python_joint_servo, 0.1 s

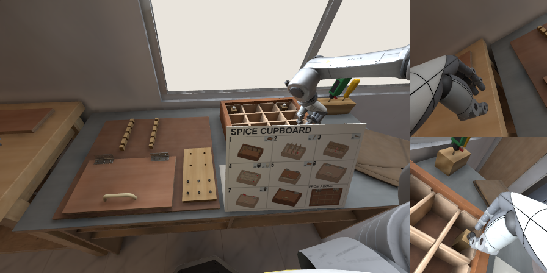R joints 89 82 -109 87 -106 82 -57, 556 -567 108, 0 0 -100, -13 -99 0, 8, tips 16 33 134, 16 68 136, 7 46 80, -11 44 71. L joints 11 79 3 117 66 -77 34, 567 530 222, 0 0 -100, -100 -8 0, 24, tips 15 -30 134, 26 -70 135, 6 -70 136, -11 -44 71. Torso joints 685. Base. Head -13 46. Camera 133 -18 585, 67 -16 -72, -23 -97 0
right.servo_j([1.552, 1.436, -1.898, 1.525, -1.852, 1.437, -0.994])
right.gripper.move(0.008)
right.move_thumb(0.016, 0.033, 0.134)
right.move_index(0.016, 0.068, 0.136)
right.move_middle(0.007, 0.046, 0.080)
right.move_ring(-0.011, 0.044, 0.071)
left.servo_j([0.197, 1.375, 0.054, 2.035, 1.143, -1.335, 0.598])
left.gripper.move(0.024)
left.move_thumb(0.015, -0.030, 0.134)
left.move_index(0.026, -0.070, 0.135)
left.move_middle(0.006, -0.070, 0.136)
left.move_ring(-0.011, -0.044, 0.071)
torso.move(0.685)
base.move(0.000, 0.000, 0.000)
head.move(-0.228, 0.802)

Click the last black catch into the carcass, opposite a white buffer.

right.servo_j([1.550, 1.433, -1.898, 1.519, -1.852, 1.435, -0.996])
right.gripper.move(0.001)
right.move_thumb(0.017, 0.038, 0.134)
right.move_index(0.017, 0.064, 0.135)
right.move_middle(0.007, 0.047, 0.080)
